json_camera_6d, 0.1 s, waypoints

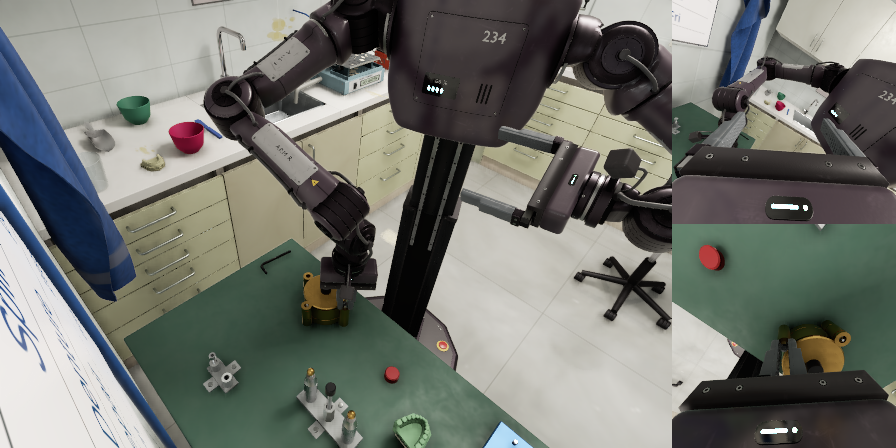R 20 170 823, -4 74 67, -100 -3 -3, 11. L 220 -85 547, -78 -39 49, 56 -79 26, 110. Camera 1631, 4 -74 -67
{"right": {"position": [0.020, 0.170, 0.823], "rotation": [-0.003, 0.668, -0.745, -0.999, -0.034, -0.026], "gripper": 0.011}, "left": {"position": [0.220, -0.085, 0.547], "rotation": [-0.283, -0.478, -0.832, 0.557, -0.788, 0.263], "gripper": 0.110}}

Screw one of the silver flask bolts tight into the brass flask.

{"right": {"position": [0.021, 0.170, 0.824], "rotation": [-0.454, 0.581, -0.675, -0.890, -0.333, 0.312], "gripper": 0.000}, "left": {"position": [0.220, -0.085, 0.547], "rotation": [-0.283, -0.478, -0.832, 0.557, -0.788, 0.263], "gripper": 0.110}}
